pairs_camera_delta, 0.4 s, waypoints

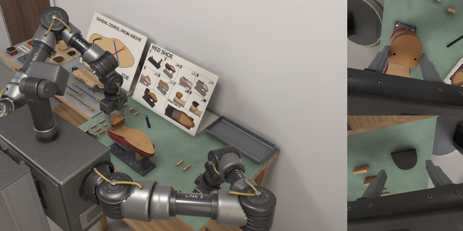R 95 307 1474, -25 59 77, -64 49 -59, 82. L -243 17 1658, -1 76 65, 64 -50 58, 62. Camera 2063, 1 -76 -65

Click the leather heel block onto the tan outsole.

R: position x=-1 y=+0 z=+0 rotation rx=-0.1 ry=+0.2 rz=+0.0 | L: position x=+0 y=+16 z=+3 rotation rx=-0.5 ry=-0.5 rz=-0.3 grip=-10
